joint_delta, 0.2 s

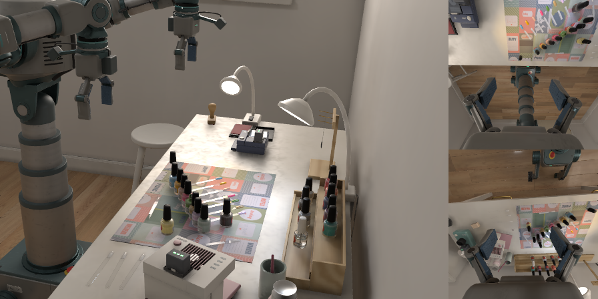R joints 122 70 -98 129 -71 98 -120, 349 -282 303, 0 0 -100, 0 100 0, 96. L joints 112 23 -87 97 -72 98 -104, 451 47 338, 0 0 -100, 0 -100 0, 96. Torso joints 323. Base. Camera 858 -1242 684, -20 89 -40, 97 24 4

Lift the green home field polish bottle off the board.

R497514498497495500484500 L501485498489500502503500 B504464527
